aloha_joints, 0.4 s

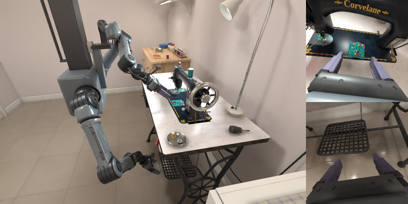R joints 22 44 -91 93 28 -41 -114, 397 -203 247, 66 6 -75, 10 -100 0, 94. L joints 139 -13 -103 94 -74 -1 15, 478 -151 841, 74 -6 -67, -8 -100 0, 81. Torso joints 34. Base. Camera 276 -932 1238, 13 86 -50, 98 -17 -3
[2.429, -0.234, -1.793, 1.646, -1.287, -0.018, 0.259, 0.86, 0.380, 0.772, -1.588, 1.620, 0.488, -0.721, -1.990, 1.00, 0.034, 0.000, 0.000, 0.000]

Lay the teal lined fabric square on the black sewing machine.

[2.474, -0.228, -1.727, 1.685, -1.341, 0.028, 0.290, 0.96, 0.379, 0.775, -1.590, 1.626, 0.493, -0.724, -1.993, 1.00, 0.032, 0.000, 0.000, 0.000]
